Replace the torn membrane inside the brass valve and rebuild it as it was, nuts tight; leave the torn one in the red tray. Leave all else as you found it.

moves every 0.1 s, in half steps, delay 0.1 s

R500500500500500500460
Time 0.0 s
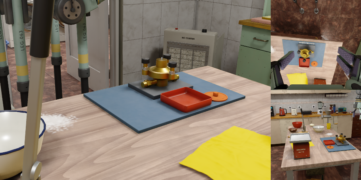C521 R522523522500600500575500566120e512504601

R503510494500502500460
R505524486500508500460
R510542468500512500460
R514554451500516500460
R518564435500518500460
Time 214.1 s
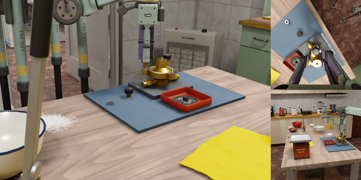C521 R513565485500600500490500599028e526516573

R500500500500384500500e490476505
R500500500500384500500e496490502
R500502500500384500500e501504501
R500500500500382500500e501502501
R500500500500384500500e501504501
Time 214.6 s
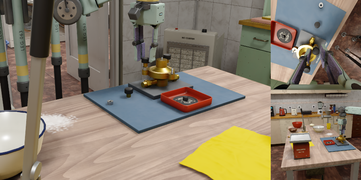C521 R513565485500600500409500542028e524510574

R500500500500384500500e500500503
R500500500500382500500e501504501
R500500500500382500500e500500500
R500500500500382500500e501504501
R500500500500382500500e500500500
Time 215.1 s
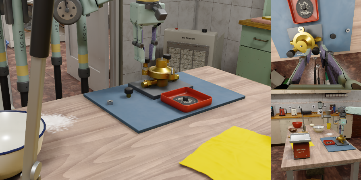C521 R513565485500600500418500443028e524511574

R500500500500382500500e497492500
R500500500500382500500e499496501
R500500500500382500500e499498501
R500500500500382500500e503506500
R500500500500388500500e500498500
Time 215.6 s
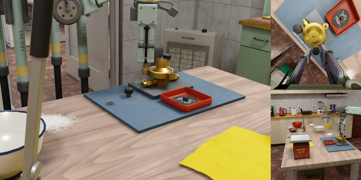C521 R513565485500600500508500400028e524510574

R500500500500402500500e504510498
R500500500500432500489
R500500500500484500500e504512498
R500498500500536500500
R500500500500582500500
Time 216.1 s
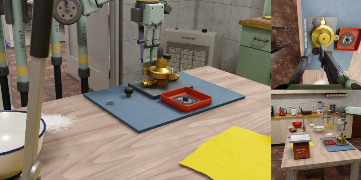C521 R513565485500600500558500418022e525511574

R500500500500604500500
R500500500500616500500
R499500499500618500500e508524494
R499500499500616500500e503508497
R500500500500618500500e501506499
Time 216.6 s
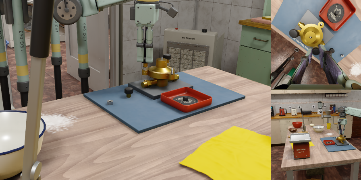C521 R513565485500600500468500405021e527519572

R500500500500618500500e499496501
R499500501500618500500
R499500501500620500500e500500500
R499500501500618500500e500500500
R499500501500618500500e500502500
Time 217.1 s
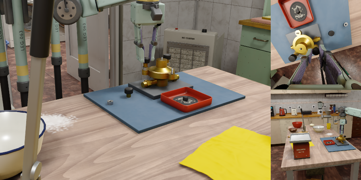C521 R513565484500600500402500480021e528520572

R499500501500618500500e499496499
R499500501500618500500
R499500501500616500500e499494501
R499500501500616500500e500500500
R501500501500618500500e499496501
